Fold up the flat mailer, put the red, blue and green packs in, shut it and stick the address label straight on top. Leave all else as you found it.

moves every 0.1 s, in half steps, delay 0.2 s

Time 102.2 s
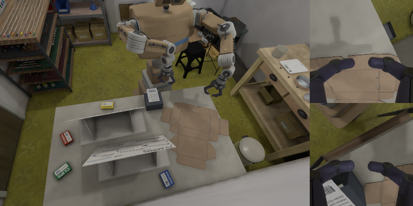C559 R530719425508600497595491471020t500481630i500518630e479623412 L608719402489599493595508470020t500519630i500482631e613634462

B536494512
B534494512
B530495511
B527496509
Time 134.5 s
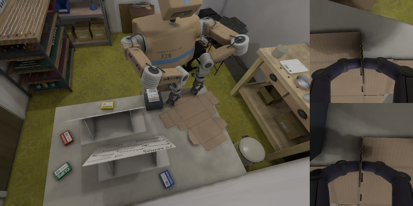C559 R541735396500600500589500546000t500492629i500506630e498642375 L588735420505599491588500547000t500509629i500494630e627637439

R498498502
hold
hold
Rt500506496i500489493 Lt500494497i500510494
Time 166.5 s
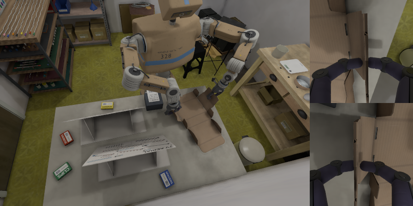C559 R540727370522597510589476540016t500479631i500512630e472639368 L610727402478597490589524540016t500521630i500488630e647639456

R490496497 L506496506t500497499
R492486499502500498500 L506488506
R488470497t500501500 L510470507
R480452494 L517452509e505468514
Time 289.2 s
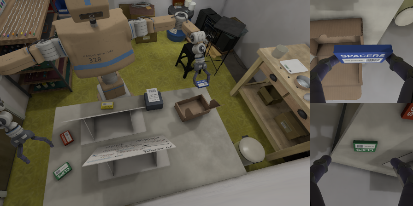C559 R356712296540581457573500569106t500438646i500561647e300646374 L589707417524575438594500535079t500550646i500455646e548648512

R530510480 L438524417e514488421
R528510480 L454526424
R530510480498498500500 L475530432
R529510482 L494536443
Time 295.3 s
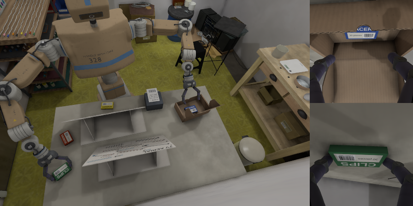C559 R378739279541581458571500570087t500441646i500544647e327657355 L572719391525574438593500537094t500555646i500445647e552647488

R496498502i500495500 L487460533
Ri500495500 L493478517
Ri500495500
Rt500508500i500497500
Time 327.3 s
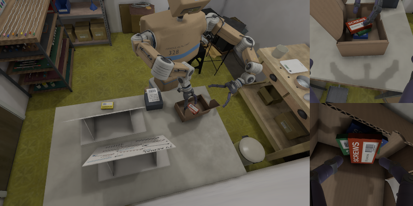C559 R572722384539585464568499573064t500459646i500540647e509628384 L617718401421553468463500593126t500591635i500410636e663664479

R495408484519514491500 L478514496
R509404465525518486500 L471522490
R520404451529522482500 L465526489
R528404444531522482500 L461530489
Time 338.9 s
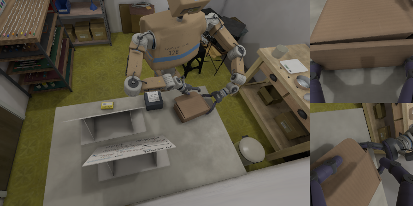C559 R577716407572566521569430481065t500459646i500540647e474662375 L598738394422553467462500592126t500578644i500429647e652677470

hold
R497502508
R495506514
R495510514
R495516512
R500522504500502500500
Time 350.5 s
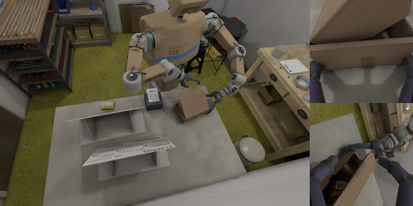C559 R572701412574566512567429478070t500450646i500537646e475651374 L598738394422553468462500592126t500578644i500430647e652677470

R493490508496498500500i500495500
R491492507498498500500i500495500
R492492505498498500500i500495500
R494492504498498500500i500495500
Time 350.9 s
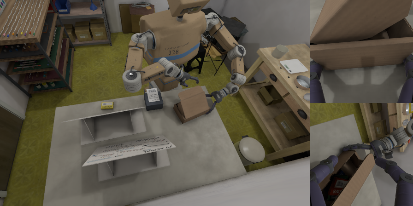C559 R571699413574566511567428481065t500450646i500532647e475649374 L598738394422553468462500592126t500578644i500430647e652677470

R494494502498496500500i500495500
R494496502i500495500
R496498504498498498500i500495500
R496500504i500495500
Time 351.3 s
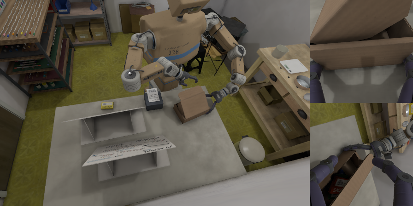C559 R569698414574566512567428483059t500450646i500525647e473648374 L598738394422553468462500592126t500578644i500430647e652677470

R494502502496498500500i500495500
R494502502i500495500 Lt500474507i500541505
R494500502498498500500i500495500
R494500502498498500500i500495500
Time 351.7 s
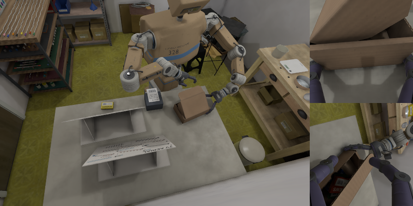C559 R568699414574566512567427486053t500450646i500520647e472649374 L598738394422553468462500592126t500578644i500430647e652677470

R494502502498498500500i500495500
R494502502498498500500i500495500
R494500502496498500500i500495500
R494500502496498500500i500495500
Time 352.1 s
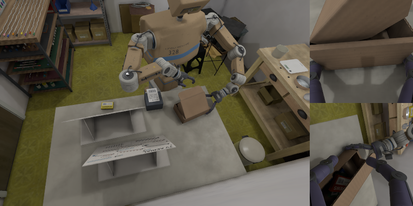C559 R567700414574566512567427488048t500450646i500514647e470650375 L598738394422553468462500592126t500578644i500430647e652677470

R494500502498498500500i500495500
Ri500495500
Ri500495500
R500498502t500505500i500496499
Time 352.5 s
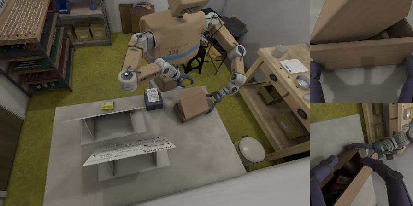C559 R566700413574566512567426490042t500450646i500509647e469650375 L598738394422553468462500592126t500578644i500430647e652677470

Rt500510500i500492496
Rt500506500i500499500
Rt500505500i500500501
Rt500505500
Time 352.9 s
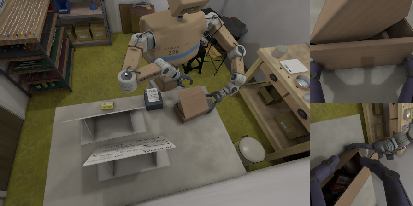C559 R566700413574566512567426490029t500457646i500502645e469650375 L598738394422553468462500592126t500578644i500430647e652677470

hold
Rt500505500
Rt500505500
Rt500505500
Rt500506500
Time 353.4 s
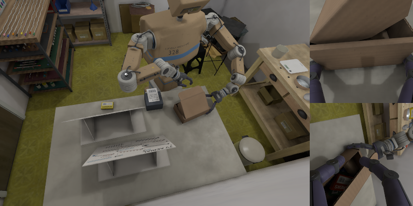C559 R566700413574566512567426490024t500464646i500504647e469650375 L598738394422553468462500592126t500578644i500430647e652677470

Rt500506500
Rt500506500
Rt500506500
Rt500506500
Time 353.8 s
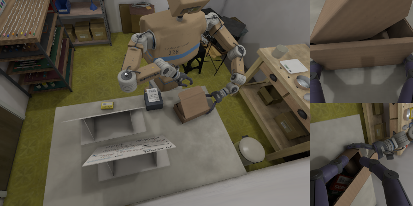C559 R566700413574566512567426490017t500470646i500504647e469650375 L598738394422553468462500592126t500578644i500430647e652677470

Rt500506500
Rt500506500
Rt500506500
Rt500506500
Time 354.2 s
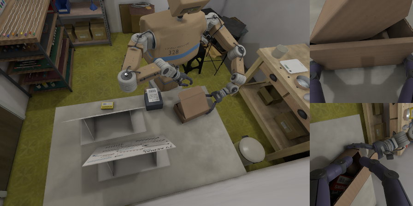C559 R566700413574566512567426490009t500478646i500504647e469650375 L598738394422553468462500592126t500578644i500430647e652677470

Rt500506500
Rt500505501i500504500
Rt500505500
Rt500506499
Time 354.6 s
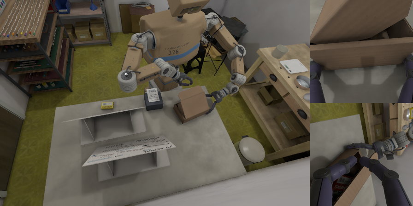C559 R566700413574566512567426490003t500485647i500504647e469650375 L598738394422553468462500592126t500578644i500430647e652677470

hold
hold
hold
hold
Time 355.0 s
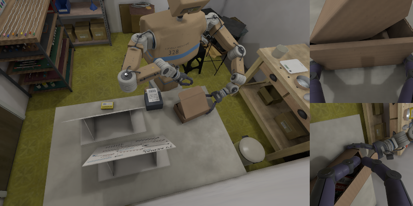C559 R566700413574566512567426490000t500491646i500508647e469650375 L598738394422553468462500592126t500578644i500430647e652677470

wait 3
R502498498
R505502492
R507504487
R507504483
R507502487
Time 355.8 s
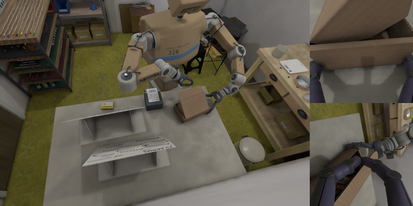C559 R567701412574566512567426490000t500491646i500508647e469651375 L598738394422553468462500592126t500578644i500430647e652677470

R505502488
R505504492e500500500
R504506494
R502506494
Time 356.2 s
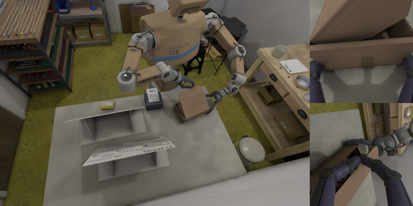C559 R568702408574566512567426490000t500491646i500508647e468653375 L598738394422553468462500592126t500578644i500430647e652677470

R502510494t500501501
R502514496t500502501
R502516496
R502518494t500504499
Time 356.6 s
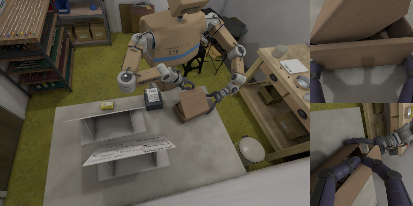C559 R569705407574566512567426490002t500491647i500509647e468654375 L598738394422553467462500592126t500578644i500430647e652677470

R505520492t500504498i500498499
R505522490498500500500t500503497i500497499
R507522489494500500500
R507522485492498499500
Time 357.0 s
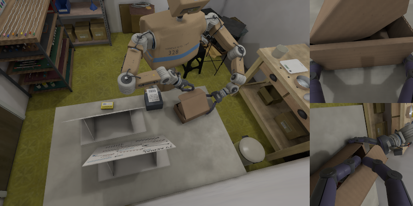C559 R569708406574566512567426490001t500491647i500509647e467657375 L598738394422553467461500592126t500578644i500429647e652677470

R507520485490496497500
R509518483488496497500
R510514481488496497500
R510510479488496499500
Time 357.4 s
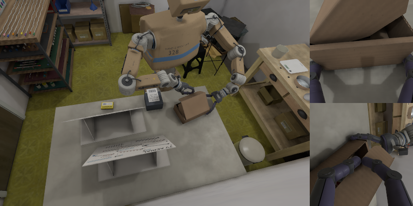C559 R571713403575565511566425496000t500491646i500508646e467660376 L598738394422553467461500592126t500578644i500429647e652677470

R510506479488496499500
R512504477490496497500t500499502i500501501
R512502477490496497500t500499501i500502501
R509500483492498497500i500503502
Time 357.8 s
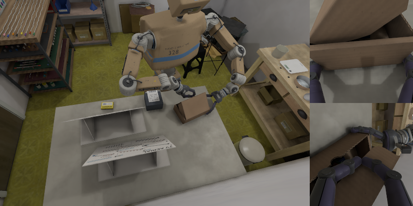C559 R573716399575565508565424505000t500493645i500507646e468662376 L598738394422553467461500592126t500578644i500429647e652677470

R507500487494500500500i500505503
R505500492496500500500i500508503
R504500498i500509503 Lt500481502i500535498
Ri500511504 Lt500487501i500532497
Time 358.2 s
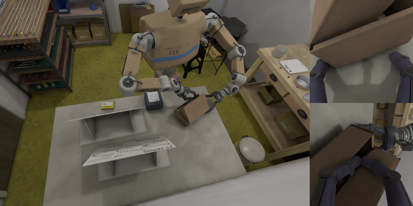C559 R574716395576565507564424510000t500492646i500506646e468663376 L599738393422553467461500592092t500555650i500446651e652677470

Rt500498501i500512504 Lt500490500i500531496
Lt500492498i500530495
Rt500496502 Lt500491496i500532493
R500498502500500500500t500494502i500510504 L500496502500500500500t500489495i500534491
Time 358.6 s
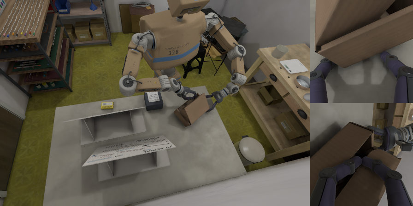C559 R574716395576565507564424511000t500493646i500508646e468662376 L599738393423554466460500592070t500541651i500454650e652677470

Rt500493503i500508504 L500496504t500484494i500545485
Lt500476491i500544484
Lt500475492i500541485
hold
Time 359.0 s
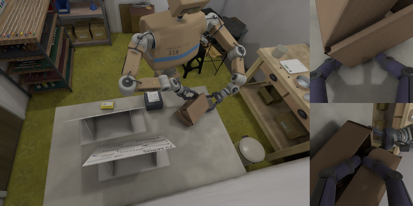C559 R574715396576565508564424511001t500491647i500509646e467662376 L600739393423554466460500591050t500533646i500466647e652677470

Rt500501499i500507503 Lt500483495i500536487
R502502506504504500500t500501500i500503502 Lt500501502i500519496
R495500514508508501500t500499500i500502500 Lt500532505i500476502
R493498517t500495501i500505501 Lt500560495i500444493
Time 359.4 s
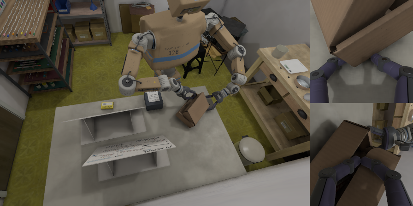C559 R573715396576565507564424510000t500492646i500506645e467662376 L600739393423554467460500592037t500525644i500472646e652677470

R491496517502502500500t500494500i500508501 Lt500558489i500440490
R489494517t500485500i500519501 Li500452484
R489492517t500476499i500533499 Lt500514492i500479490
R489488515t500471500i500548497 Li500492496
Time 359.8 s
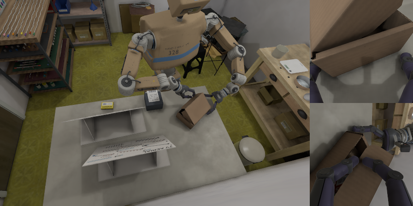C559 R571714399576565507565424506012t500484647i500513646e466662376 L599738393422554467460500592126t500586638i500417640e652677470

R489486515t500470499i500542497 Lt500502499
R491484513500498500500i500520499 L502496504i500501501
R493484513500494500500i500503501 Lt500501500
R491484515500492500500i500495502 L504496504
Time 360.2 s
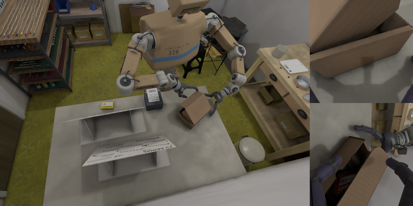C559 R569712402576565507564424506093t500450647i500559645e464661376 L599738393423554466460500592126t500591635i500409635e652677470

R491484513500492500500 L508496507
R493484511504494502500 L510496507t500499500
R493484508506496502500 L510496507
R494484506506496502500 L509496509
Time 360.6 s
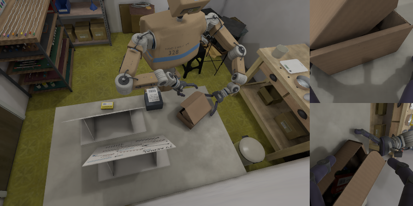C559 R567710404575565511564424509092t500446646i500554646e463659376 L601738394423554466460500592126t500592635i500410636e653677470

R496484504508496501500 L509494509
R496484502508496501500 L509494509
R496484504508498503500 L509492509
R496484504506498502500 L511490509
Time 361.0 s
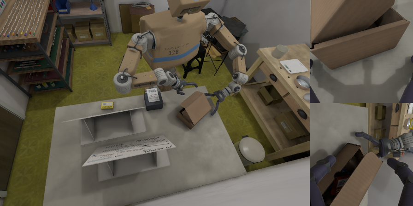C559 R566707405574565517565424506091t500446646i500554646e462657376 L603738395423554466460500592126t500591635i500410636e654676472

R498484504506496502500 L511488509
R498486502508496503500 L511488509
R500490500508496503500 L513488509
R500494498506498502500 L511488509
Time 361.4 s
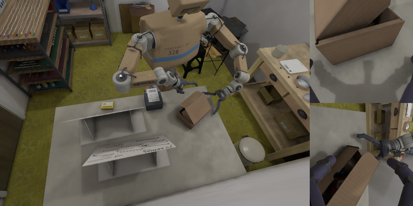C559 R566704405572565522566425504091t500446646i500554646e462655376 L606736396423554466460500592126t500591635i500410636e655675473

R498496498506498502500 L509486509
R498496498506496502500 L505486510500496500500
R498496498506496502500 L499488514500492500500
R498496498506496502500 L493488517500488500500
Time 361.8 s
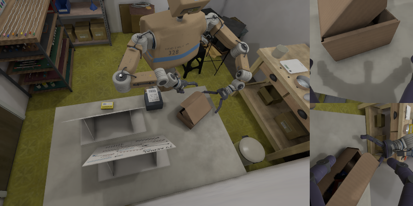C559 R565703404571566527568426501091t500446646i500554646e462654376 L608734397423554466460500592126t500591635i500410636e657674475

R496496500506498504500 L489486517500486502500
R496496498508498505500 L485488517498484502500
R498498498508496503500 L482488519498482500500
R498498498506496502500 L482488519500482500500
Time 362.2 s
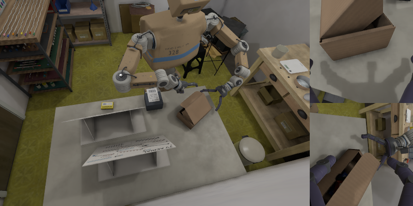C559 R565703404568566532570428500091t500446646i500554646e462654376 L607732400426553459451500587126t500591635i500410636e661677482

R498498498506498504500 L482486519500482502500
R500498498504496502500 L482488519500482502500
R500498502500492500500 L484488519498482500500
R498498504500492500500 L483488517498482500500
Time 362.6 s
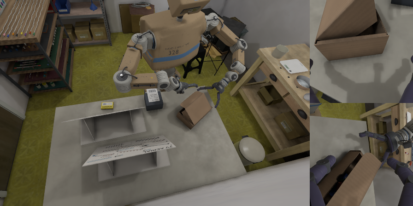C559 R565703403566566537571430498091t500446646i500554646e463653376 L603729404433553449440500580126t500591635i500410636e664680492

R498498504500492500500 L483486517500482502500
L485488517500484502500
R500498502 L487490515498488500500
L489492509498492500500
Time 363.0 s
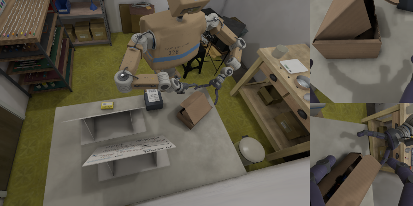C559 R565703403563566541571430502091t500446646i500554646e464653376 L600727407441553439428500570126t500591635i500410636e665683500

L493494508500494500500
hold
L498496502
hold
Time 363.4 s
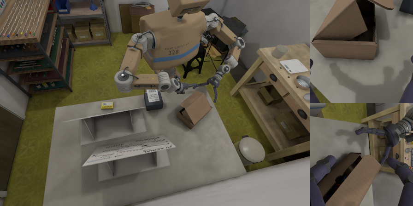C559 R565703403563566541571430502091t500446646i500554646e464653376 L599726409444553436425500566126t500591635i500410636e665684502

hold
R502496502t500504500i500495500 L502502496500502502500t500498502i500502502
R504494500500502500500t500511500i500488500 L507508489498504502500i500506504
R508492501500506500500t500511500i500488500 L512514477498506502500i500502502
R512490499500508500500t500508500i500495500 L514520469498508502500i500501500
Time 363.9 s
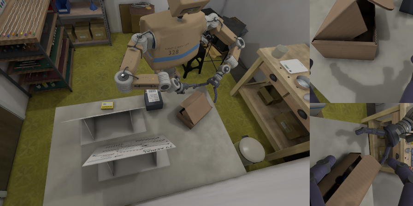C559 R565703403563566541571430502090t500447646i500553646e465653376 L599726408443552436425500567126t500590636i500410636e665684502

R516488499500508500500t500501500 L515522465498508502500
R520486498500510500500i500489499e518490495 L513522467498506502500
R520486498500508500500t500497500i500497500e516486497 L502522472500504500500
R519490493498508500500t500503500i500496500e518492497 L490522477500502500500e485504467
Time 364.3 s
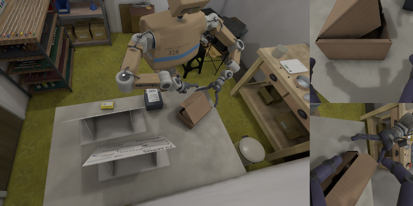C559 R568701402565566538571430498070t500457646i500544646e466653375 L602731401439550439429500571126t500589637i500413638e663686497

R517494491t500503500i500502501 L481518480
R517496489500504500500i500502500 L479512482
R515500487 L479512484
R511500489 L483506487
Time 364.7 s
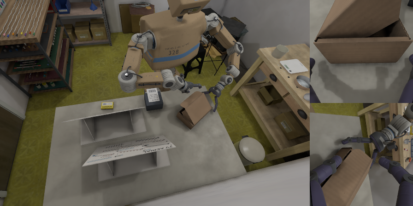C559 R573699400567566534571430495065t500458646i500539647e471651374 L600736395437549440431500572126t500589637i500412638e658687489

R506500494 L487502491
R504500498 L490500495
R502498500
hold
